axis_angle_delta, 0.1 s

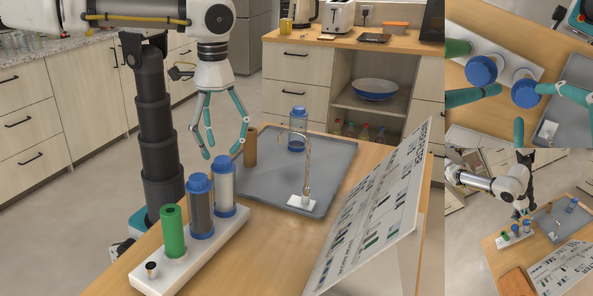R 453 -274 219, 0 0 -100, 9 100 0, 53, tips 0 -33 199, 28 17 199, -29 16 200. Base. Camera 864 -853 609, -50 72 -48, 83 55 -3

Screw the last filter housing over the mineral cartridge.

position: 0.2 7.7 0.3; rotation: 0.00 0.00 1.00 21.5; gripper: 5.3; thumb: 0.0 0.0 0.0; index: 0.0 0.0 0.1; middle: 0.0 0.0 0.0
